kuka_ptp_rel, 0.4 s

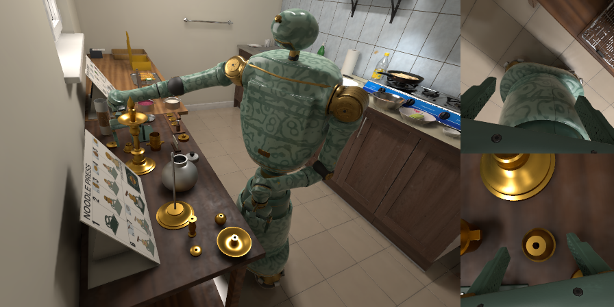R joints 43 60 -27 39 124 -105 -73, 434 -593 844, 14 42 -89, 94 -34 -1, 80. L joints -3 1 -32 97 29 -106 65, 274 79 653, 0 0 -100, 0 -100 0, 110. Torso joints 335. Base. Camera 959 369 1501, -69 -46 -56, -61 79 9

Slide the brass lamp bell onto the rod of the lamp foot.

R: PTP_REL {A1 -0.28, A2 -2.45, A3 -0.10, A4 -2.38, A5 -2.22, A6 2.70, A7 -2.65}
